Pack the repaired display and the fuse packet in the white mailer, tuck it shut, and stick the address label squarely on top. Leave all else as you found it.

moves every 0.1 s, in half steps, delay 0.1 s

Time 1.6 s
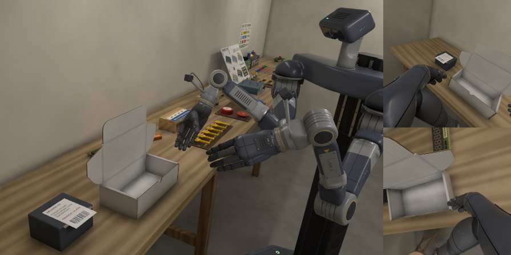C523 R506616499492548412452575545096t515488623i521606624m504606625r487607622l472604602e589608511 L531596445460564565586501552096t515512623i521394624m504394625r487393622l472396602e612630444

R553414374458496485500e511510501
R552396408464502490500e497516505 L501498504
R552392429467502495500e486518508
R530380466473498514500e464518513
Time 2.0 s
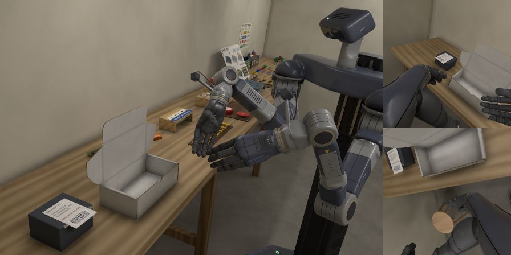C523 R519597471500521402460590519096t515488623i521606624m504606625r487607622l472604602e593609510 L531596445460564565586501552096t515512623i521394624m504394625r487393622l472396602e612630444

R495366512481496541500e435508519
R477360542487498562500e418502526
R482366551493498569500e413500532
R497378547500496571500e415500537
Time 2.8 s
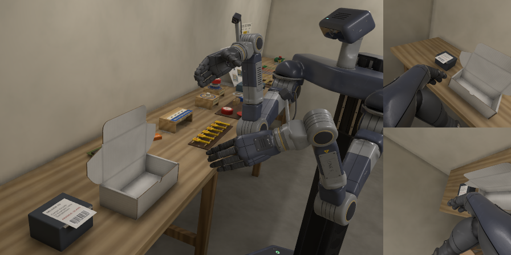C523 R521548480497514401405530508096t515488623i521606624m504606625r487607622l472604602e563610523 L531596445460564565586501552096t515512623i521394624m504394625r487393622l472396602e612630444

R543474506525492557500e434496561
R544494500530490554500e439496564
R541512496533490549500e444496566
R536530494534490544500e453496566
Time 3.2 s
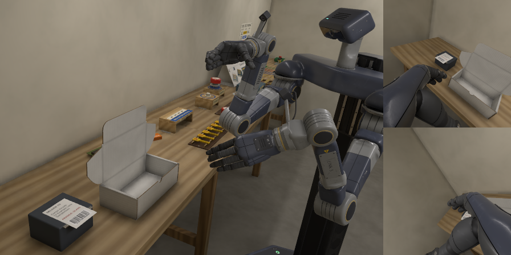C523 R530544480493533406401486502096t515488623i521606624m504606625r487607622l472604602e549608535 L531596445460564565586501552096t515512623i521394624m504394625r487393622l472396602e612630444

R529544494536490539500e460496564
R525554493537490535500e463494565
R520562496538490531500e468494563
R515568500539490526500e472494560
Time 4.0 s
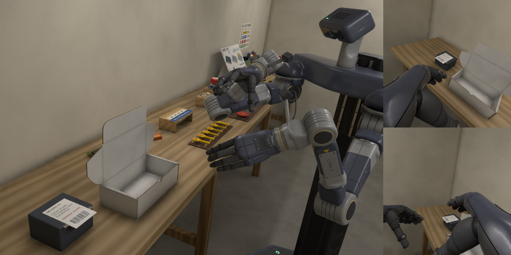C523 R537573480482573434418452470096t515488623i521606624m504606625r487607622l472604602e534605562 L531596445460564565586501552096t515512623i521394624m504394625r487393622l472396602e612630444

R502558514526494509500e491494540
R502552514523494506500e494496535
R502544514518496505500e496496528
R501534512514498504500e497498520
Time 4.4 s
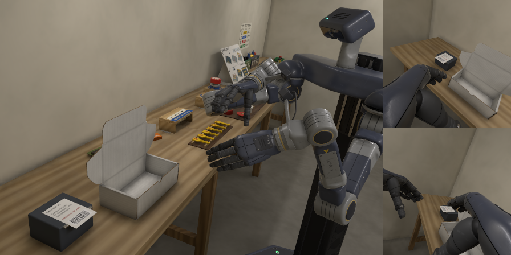C523 R537586483479583448422454457096t515488623i521606624m504606625r487607622l472604602e532604571 L531596445460564565586501552096t515512623i521394624m504394625r487393622l472396602e612630444

R500524508511498501500e498498515
R502514506508498500500
R501506504
hold
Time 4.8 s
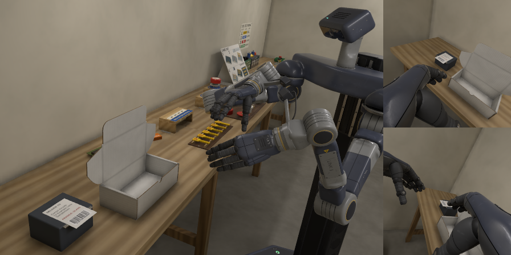C523 R537591485479586454424456453096t515488623i521606624m504606625r487607622l472604602e532603574 L531596445460564565586501552096t515512623i521394624m504394625r487393622l472396602e612630444

hold
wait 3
R503496503
hold
hold
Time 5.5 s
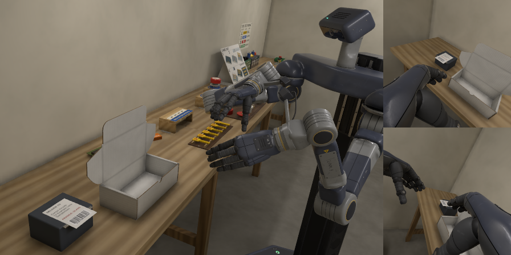C523 R537591485479586454423456453096t515488623i521606624m504606625r487607622l472604602e532603574 L531596445460564565586501552096t515512623i521394624m504394625r487393622l472396602e612630444

L502496501t500499500i500501500m500501500r500501500l500501500
L502486501t500491501i500509501m500509500r500509500l500507504
L501470502t500489501i500513501m500512500r500512500l500508504
L501446504t500485501i500514501m500512500r500512500
L503426503t500487500i500512500m500512500r500512500l501507503
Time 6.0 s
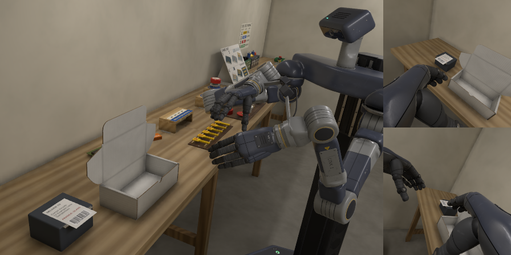C523 R537591485479586454423456453096t515488623i521606624m504606625r487607622l472604602e532603574 L531593445460564565586501552088t515505624i521403625m504401625r487401622l472401605e610628443

L502416501t500494500i500502500m500501500r500507500l501506503
L502418501t501480499i500510500m500506500r500506500l500508503
L502438501t500497500i500501500m500501500r500503500
L502460501t501484499i500509500m500506500
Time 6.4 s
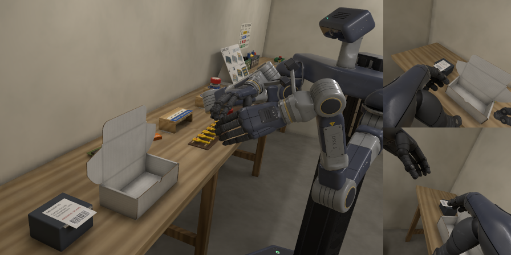C523 R537591485479586454423456453096t515488623i521606624m504606625r487607622l472604602e532603574 L531576445460564565586501552066t515491624i521413626m504409625r488412622l473410609e605615438

L502482501t499507500i500498500m500503500l500499499
Ll500499499
Ll500499499
Ll500500499
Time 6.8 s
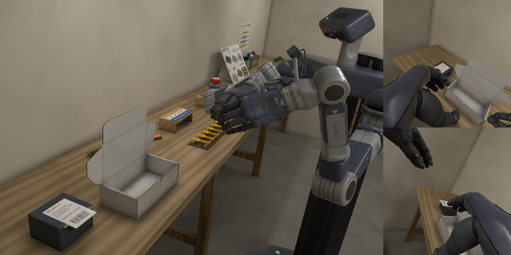C523 R537591485479586454423456453096t515488623i521606624m504606625r487607622l472604602e532603574 L531571445460564565586501552057t515487624i521416626m504414625r488414622l473416610e603610437

L501498502l499496499
Ll499495498
B500499498
Ll500499499 B501497491
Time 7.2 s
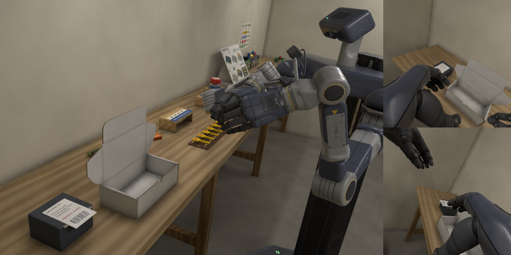C523 R537591485479586454423456453096t515488623i521606624m504606625r487607622l472604602e532603574 L531571445460564565586501552062t515491624i521415626m504414625r488414622l473416611e603610437

B503493481
Ll500500499 B504490470
Ll499494498 B505486461
B505483452
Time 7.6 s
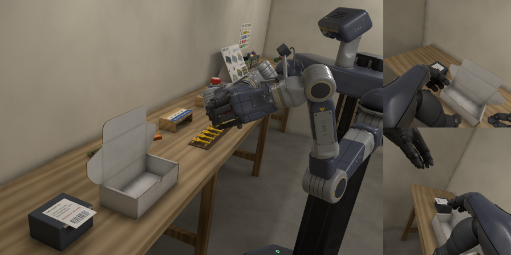C523 R533591492476586455421456457096t515488623i521606624m504606625r487607622l472604602e531603582 L524571453463564568588501547062t515491624i521415626m504414625r488414622l474419611e595610442

B506480445
B507478438
Ll499500500 B508476432
B508474427
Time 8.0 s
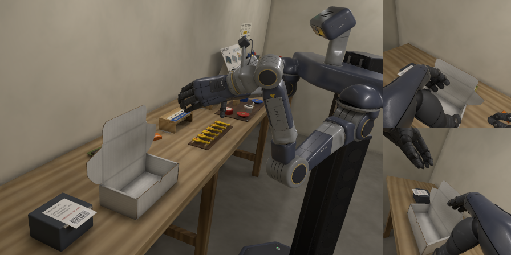C523 R519591518469586460415456471096t515488623i521606624m504606625r487607622l472604602e533603607 L504571481475564573595501532062t515491624i521415626m504414625r488414622l474416610e573610458

B508473424
Ll499494498 B508472422
Ll499494498 B508472421
B508472421
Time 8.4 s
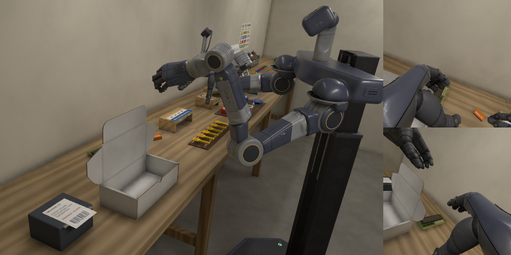C523 R508591557461586468410456491096t515488623i521606624m504606625r487607622l472604602e543603640 L485571525492564577600501509062t515491624i521415626m504414625r488414622l473418611e547610486

L504498501 B508472423
Ll500500499 B508474427
B507476432
Ll499495498 B507478437
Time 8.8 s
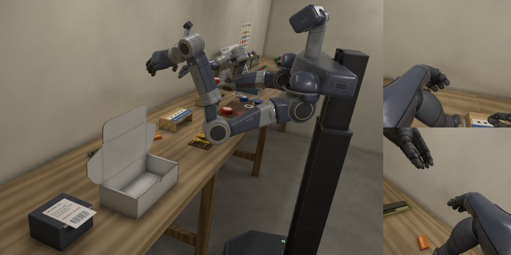C523 R508591599455586478411456512096t515488623i521606624m504606625r487607622l472604602e560603671 L478571573510564576599501486062t515491624i521415626m504414625r488414622l474417611e528610521

B506480443
B506483451
B505485460
Ll500500499 B504489469
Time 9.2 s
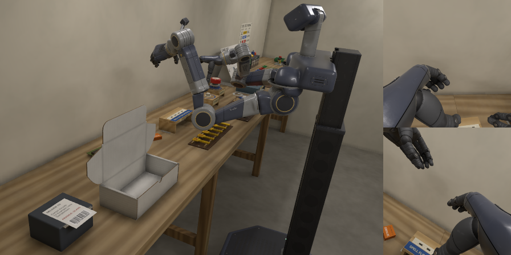C523 R513591630451586486414456528096t515488623i521606624m504606625r487607622l472604602e577603692 L479571609524564573595501468062t515491624i521415626m504414625r488414622l473416611e520610548

B502493479
B501496489
Ll498494498
Ll498493498
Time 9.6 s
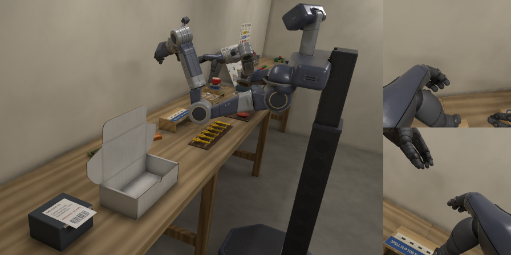C523 R517591641450586489417456534096t515488623i521606624m504606625r487607622l472604602e585603699 L482571623529564571592501462062t515491624i521415626m504414625r488414622l474419611e518610560

hold
hold
Ll500500499
hold
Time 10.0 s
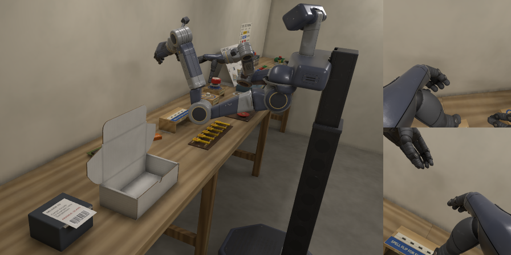C523 R517591641451586490417456533096t515488623i521606624m504606625r487607622l472604602e585603699 L481571623529564571592501462062t515491624i521415626m504414625r488414622l473416611e518610560

hold
Ll499494498
hold
hold
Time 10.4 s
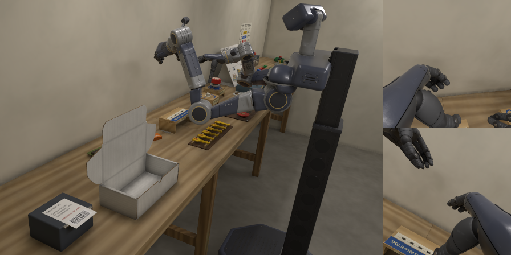C523 R517591641451586489417456533096t515488623i521606624m504606625r487607622l472604602e585603699 L481571623529564571592501462062t515491624i521415626m504414625r488414622l474419611e518610560

Lt500501500i500499500
Lt500505501i501494501m500497501r500507499l499497499
Lt500513501i501488501m501490501r500527489l501514499
Lt501517499i502483499m502483500r502544466l505540484
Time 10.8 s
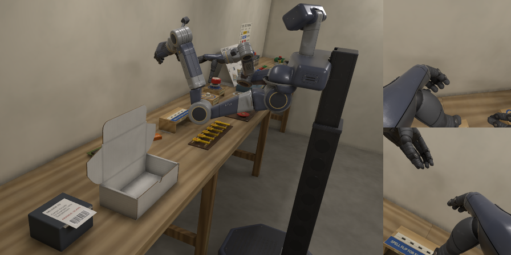C523 R517591641451586489417456533096t515488623i521606624m504606625r487607622l472604602e585603699 L481571623529564571592501462068t515494625i521411626m504413626r488418621l474417611e518610560

Lt501515498m502483499r503537450l506543462
Li502492498r502518457l503526453
Lt500505499l501507467
Ll500500487
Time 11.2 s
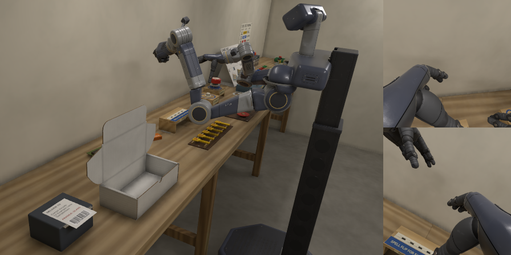C523 R517591641451586489417456533096t515488623i521606624m504606625r487607622l472604602e585603699 L481571623529564571592501462096t515511623i524396625m506395625r490460570l479462569e518610560

Lm500499500r500500498
Ll501500498
Ri501500500r500492501l500499501
Ri502500500m501500500r500462496l502480507
Rm502500500r502437471l505448499 Ll500500498
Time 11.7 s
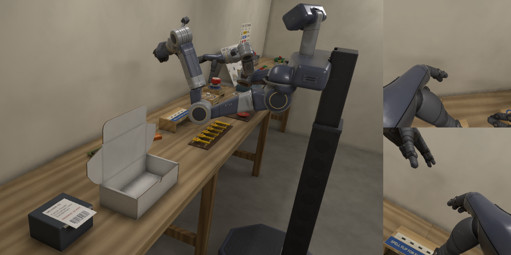C523 R517591641451586489417456533096t515488623i522606624m504606625r487602622l472603603e585603699 L481571623529564571592501462096t515513623i524395624m506394625r490460566l479462562e518610560

Ri502500500m502500500r502445450l507437471
Rr502472451l505457452
Rr501495472 Ll500499499
Rl501500484
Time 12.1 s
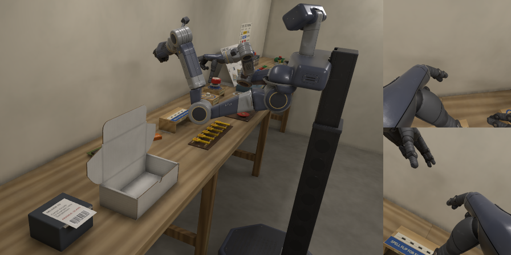C523 R517591641451586489417456533096t515488623i524605624m506606625r489540572l479537570e585603699 L481571623529564571592501462096t515513623i524395624m506394625r490460566l479462560e518610560

Rr500501497l501500498
R502500508498502499500t500508501i500489501m500492500r500500498l500500497 L500502494498498501500t500490502i500508501m500508500
R502504522493502498500t500512501i500485501m500488500 L493510483496494499500t500486502i500512501m500512500
R505508546489506497500t500512501i500487500m500488500l500501497 L484524467491486496500t500486501i500513500m500512500
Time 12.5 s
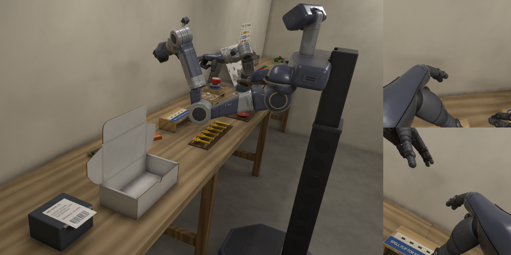C523 R517591642451586489417457535094t515492624i524599626m506602625r490540567l479538561e586603699 L481571622528565571593501463095t515509624i524399626m506398625r490460566l479461560e518610560

R507514573482510495500t500512500i500489500m500488500 L475538451486480496500t500491500i500511500m500512500
R507518594477512492500t500513500i500488500m500488500e564546527 L468548439482476495500i500504500m500510500
R506522605474512491500t500513500i500487500m500488500e569544523 L461552430479472494500i500505500m500505500
R508522606472512491500t500512500i500488500m500488500e565542516 L460554428479470494500t500499498m500503500
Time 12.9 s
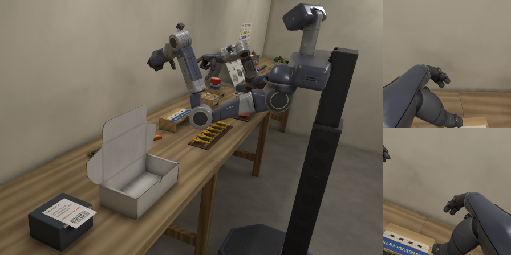C523 R518594659454586479418467546062t515508624i524583625m506586625r490540566l479539559e596611703 L474581610519572567597494479069t515495626i524411626m506412625r490460566l479461560e518613554

R508522606473514493500t500511500i500489500m500488500e557538508 L460554428479470494500t500502500i500502500m500502500
R506520607475514493500t500510500i500495500m500488500e547530505 L458554429479470494500t500496500i500504500m500505499r500500498l500500499
R506522607474514491500t500508500i500496500m500495500e538520503 L458554429479470494500t499500500i500501500m501500500r500499500l501500500
R507522602474514491500t500502500i500498500m500496500e530514504 L458554429479470494500t500495500i500502500m500501500r500500499l500500499
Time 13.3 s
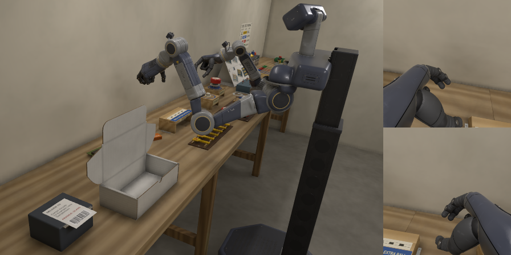C523 R519599682457584466421483560036t515521624i524571625m506572625r490540566l479539559e609619706 L464593594509581559599487503064t515495625i524415625m506416625r490460565l478461559e520616546

R507520594475514493500i500499500m500499500e522508504 L458554429479470494500t500499500i500499500m500498501r500500501l500500501
R505516576481510493500t500503499i500497499m500496499r500500499 L456554429479470494500t500498500i500501500m500501500
R504510549488506495500t500502500i500499500m500499500r501500500 L458552429479470494500t500494500i500503500m500503500r500500499l500500499
R503504526493504498500t500504500i500498500m500498500r500500499 L458552427477470494500t500499500i500499500m500500499r500500501l501500500
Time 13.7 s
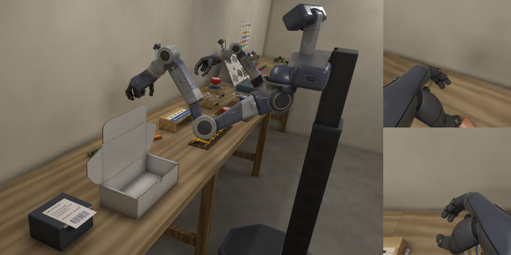C523 R520604701458579456426499567030t515524624i524569625m506569625r490540566l479539559e614622707 L454606578501588547595484528062t515493625i524416625m506415625r490460566l478461560e521618540

R502500508498502501500t500507499i499497500m500497499r500500497l500500498 L458554429477472494500m500499500
Rt500499500i500501500m500501500r499500500l501500500 L460554428479470494500r500500501
Rt500498500r500500501l500500501 L460554428480470495500
L463554430479470494500e502494485
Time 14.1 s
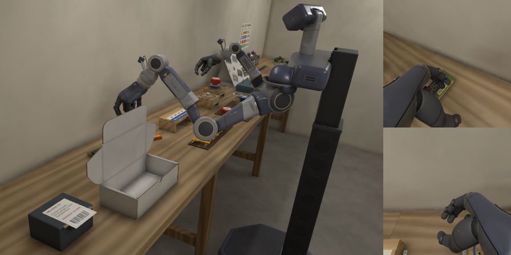C523 R520604703458579455427500568026t515527624i523568625m506568625r490540565l479539559e615622707 L444618562497595532585485550062t515491625i524415625m506415625r490460566l479461560e522619537

L465556429479470494500
L465558431480470495500
L468562434477470494500
L475564443479472494500
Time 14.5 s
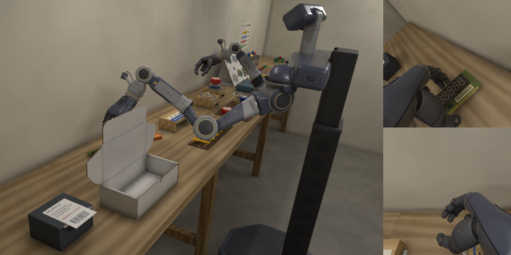C523 R520604703458579455427500568030t515525624i524569625m506570625r490540566l478539560e615622707 L436632546497599516571491570062t515492625i524415625m506415625r490460566l479461560e522617534

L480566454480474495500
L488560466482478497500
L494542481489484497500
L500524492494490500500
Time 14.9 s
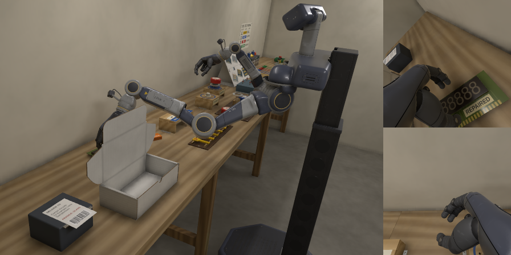C523 R520604703458579455427500568030t515525624i524569625m506570625r490540566l478539560e615622707 L431645536500600502557499582062t515492625i524415625m506415625r490460566l479461560e521616537

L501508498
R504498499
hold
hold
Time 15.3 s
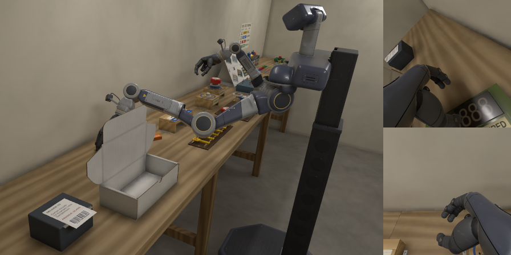C523 R520604702458579455427500568030t515525624i524569625m506570625r490540566l478539560e615622707 L431648535500600500554500584062t515492625i524415625m506415625r490460566l479461560e520616538

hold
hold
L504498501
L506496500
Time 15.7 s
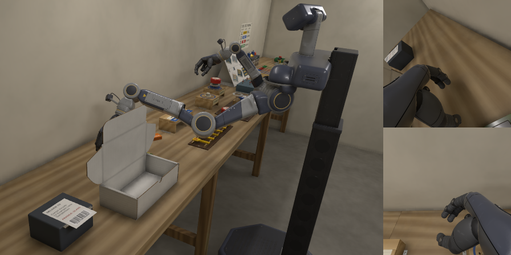C523 R520604703458579455427500568030t515525624i524569625m506570625r490540566l478539560e615622707 L431648535500600500554500584062t515492625i524415625m506415625r490460566l479461560e520616538

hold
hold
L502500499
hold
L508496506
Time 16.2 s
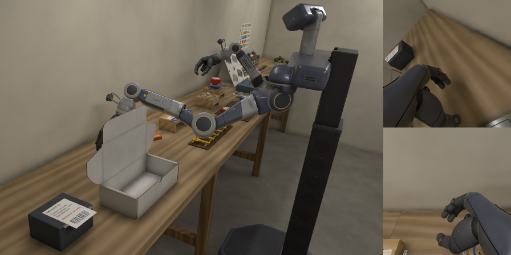C523 R520604703458579455427500568030t515525624i524569625m506570625r490540566l478539560e615622707 L431647535500600500554500584062t515492625i524415625m506415625r490460566l479461560e521616538

L515492516501500498500
L526490532
L532490547
L539494555
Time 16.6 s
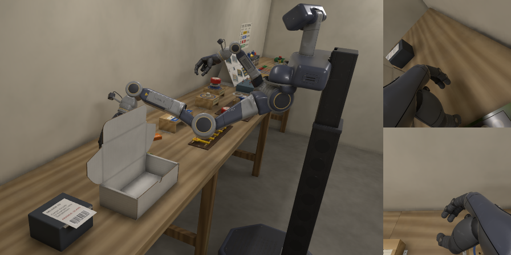C523 R520604702458579455427500568030t515525624i524569625m506570625r490540566l478539560e615622707 L434646539501600501554499584062t515492625i524415625m506415625r490460566l479461560e521618539

L542500557e508518512
L535508548
L528516538500500500500t500497500i500503500m500503500
L517522524i500502500m500502500r500500499
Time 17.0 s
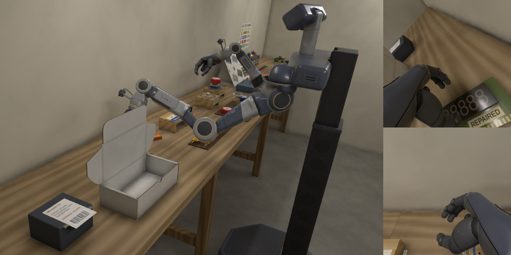C523 R520604703458579455427500568030t515525624i524569625m506570625r490540566l478539560e615622707 L442647551500600500554500584062t515492625i524415625m506415625r490460566l479461560e523622541

L507524510t500498500i500503500m500503500r500500499
L503522503500500500500t500498500
L502518499t500493499i499504500m500504499r500500498l500500498
L501512498t500499500i500501500m500501500r500500501l500501500
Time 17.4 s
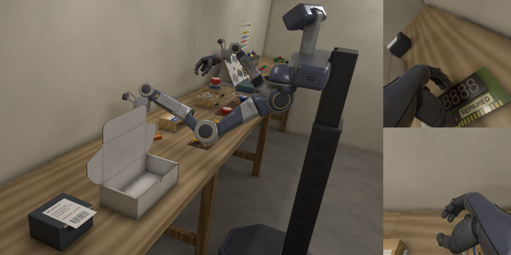C523 R520604703458579455427500568030t515525624i524569625m506570625r490540566l478539560e615622707 L444652555500600500554500584057t515489625i524418625m506418625r490460566l479461560e525626542

L502506499m500499500r500500501l500500501
L502502499t500503500l500500501
Li500499500m500499500
hold
Lt500502500
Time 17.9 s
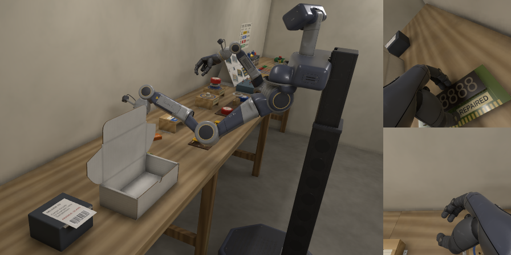C523 R520604703458579455427500568030t515525624i524569625m506570625r490540566l478539560e615622707 L444654555500600500554500584054t515487624i524418625m506418625r490460566l479461560e526626543

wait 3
L502498499
hold
Lt500496500i500504500m500504500
Lt500495500i500505500m500505500
Lt500495500i500505500m500505500
Lt500495500i500505500m500499500
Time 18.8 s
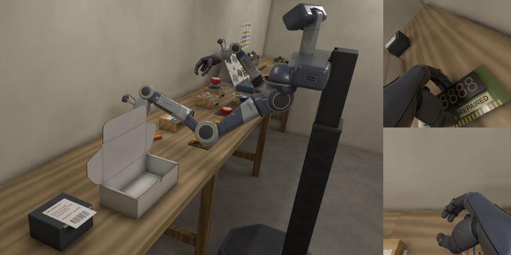C523 R520604703458579455427500568030t515525624i524569625m506570625r490540566l478539560e615622707 L444654555500600500554500584049t515485624i524422625m506421625r490460566l479461560e526626543

Lt500496500i500505500m500499500
L504498499t500496500i500502500
Lt500496500i500499500
Lt500497500i500502500m500502500
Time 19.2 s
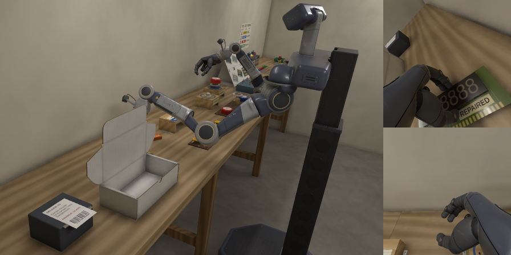C523 R520604703458579455427500568030t515525624i524569625m506570625r490540566l478539560e615622707 L444654555500600500554500584044t515482625i524425626m506421625r490460566l479461560e526626543

Lt500493499i499506499m500504499r500500498l500500498
Lt501489498i499509499m500506499r500500497l501500497
Lm500505499
L502494499t501487497i499510498m500506499r500500497l501499497
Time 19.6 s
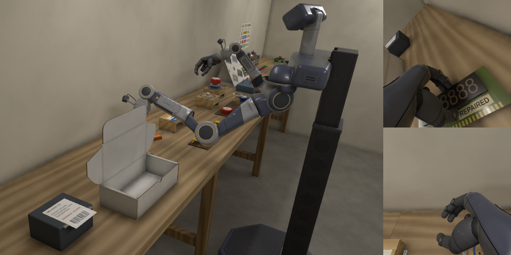C523 R520604703458579455427500568030t515525624i524569625m506570625r490540566l478539560e615622707 L444654555500600500554500584040t515480624i524425626m506424625r490460564l479461558e526627542

L502490499r500500497
L500480500501502502500l500500498
L501468498501504502500m500504499r500500497l500500498
L502452493499510504500
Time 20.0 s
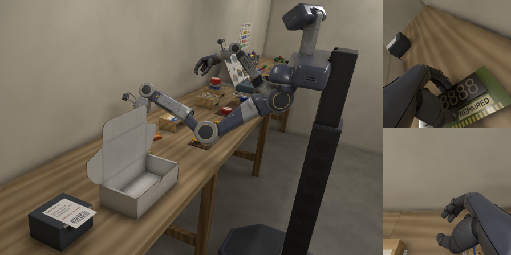C523 R520604703458579455427500568030t515525624i524569625m506570625r490540566l478539560e615622707 L444651555500600500555500584040t515480624i524426625m506425625r490460561l479460555e525626542

L500444492500518506500r500499497l500499498
L496440487498526509500
L495438483498532509500
L496438478496536509500t502487498r500499498l500499498e505494459
